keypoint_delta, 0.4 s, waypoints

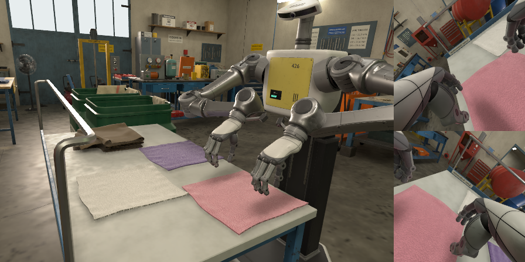R 105 335 844, -1 100 0, -84 -1 -55, 51, tips 13 17 134, 25 84 136, 7 85 135, -11 85 131. L 217 335 672, -2 100 -1, 84 2 55, 52, tips 13 -17 134, 25 -85 135, 7 -85 135, -12 -86 131. Base. Camera 1236, 1 26 96, 100 -4 0

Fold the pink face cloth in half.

R498502497505499503497499498t500500500i500499500m500499500r500499500 L498502497497500498505500503t501500500i500500500m500501500r500500500 B483485500
